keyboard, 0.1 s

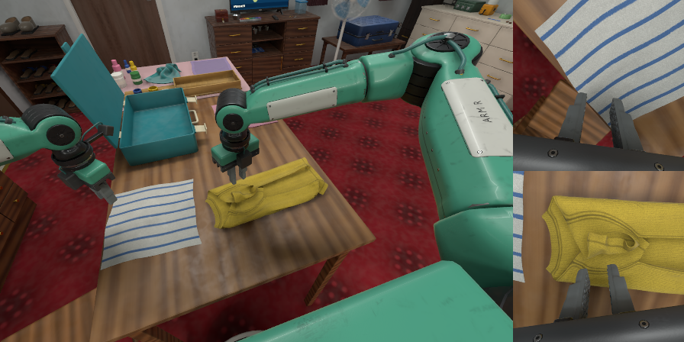R -52 447 411, -2 100 3, 79 0 62, 21. L -383 447 344, 0 100 -1, 89 0 -46, 27. Base. Head -18 46. Camera 570, 0 72 70, 100 0 0

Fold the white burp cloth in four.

R> a14 f1 w4 q3 z3 L> a4 f2 w5 e2
